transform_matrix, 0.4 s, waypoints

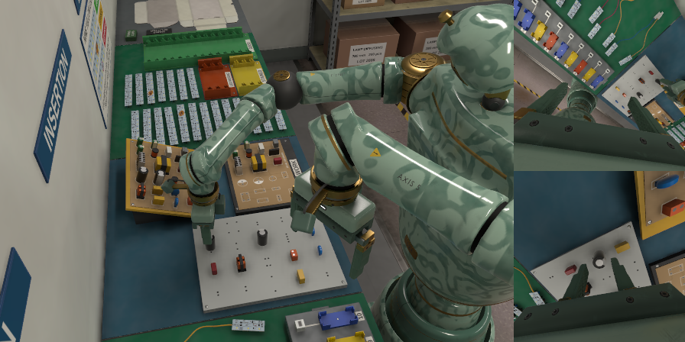R 602 -155 60, 0 -1 -100, -22 -97 1, 42. L 437 165 359, 0 0 -100, 50 -87 0, 110. Base. Camera 627 589 931, -14 -72 -68, -98 20 -1
right matrix: 0.975 -0.224 -0.002 0.602 -0.224 -0.975 -0.005 -0.155 -0.001 0.005 -1.000 0.060; gripper: 0.042
left matrix: 0.866 0.500 0.003 0.437 0.500 -0.866 -0.003 0.165 0.001 0.004 -1.000 0.359; gripper: 0.110
base: 0.000 0.000 0.000

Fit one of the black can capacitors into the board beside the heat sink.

right matrix: 0.974 -0.224 0.004 0.602 -0.224 -0.974 0.002 -0.156 0.004 -0.003 -1.000 0.032
left matrix: 0.866 0.500 0.003 0.437 0.500 -0.866 -0.004 0.165 0.000 0.004 -1.000 0.359
